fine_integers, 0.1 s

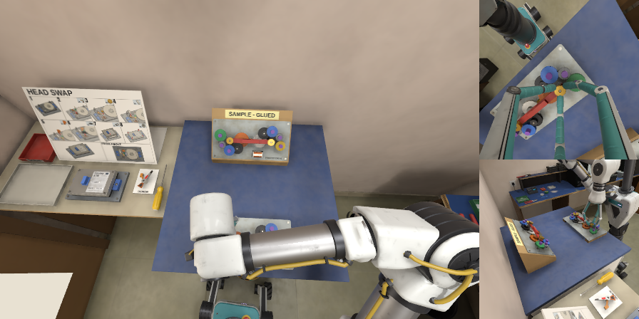R 377 67 69, -1 0 -100, 92 38 -1, 19, tips 0 -14 198, 16 6 199, -12 10 199. Base. Camera 299 5 739, 47 6 -88, 13 -99 0
37724,6668,6901,-17403,-26114,66,1859,0,-1395,19753,1612,642,19880,-1218,1003,19865,0,0,0

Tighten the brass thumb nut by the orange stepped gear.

37745,6660,6912,-18386,-25464,6,2953,100,818,18934,-2851,-184,17826,2179,-1434,17911,1,-9,0
